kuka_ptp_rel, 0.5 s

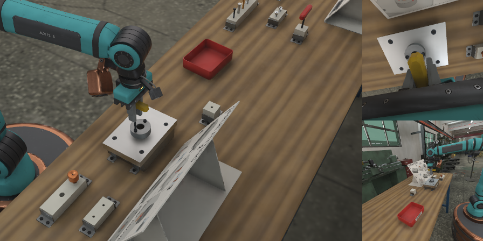R joints -38 -7 103 -1 84 -165, 474 323 152, 0 -1 -100, 40 -91 1, 17. Camera 1228 -81 1041, -55 41 -73, 58 82 2

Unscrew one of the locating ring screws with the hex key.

PTP_REL {A1 0.27, A2 -0.03, A3 -0.46, A4 -0.07, A5 0.44, A6 47.86}
GRIP(0.9)
